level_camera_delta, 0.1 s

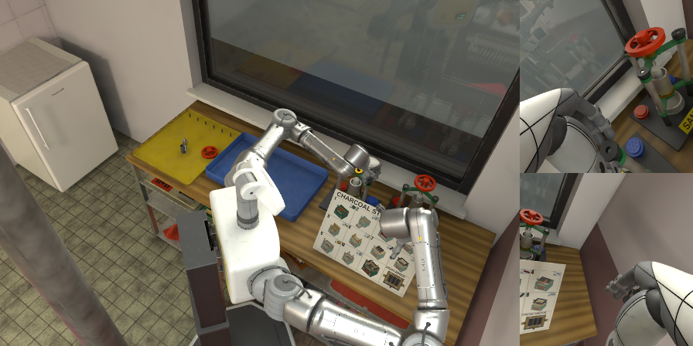R 463 1152 724, 0 100 0, 96 0 27, 104, tips 9 -10 133, 25 112 135, 6 113 135, -11 113 131. L 458 1369 1205, 0 100 -2, -77 -1 -64, 29, tips 15 -28 134, 25 -73 135, 7 -73 135, -11 -44 71. Base. Camera 2407, -1 74 67, 100 1 0

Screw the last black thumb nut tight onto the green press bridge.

R500500500500500500500t500500500m500500500r500500500 L501499500502491500493t500498500i500504500m500504500r500500500 B500500500
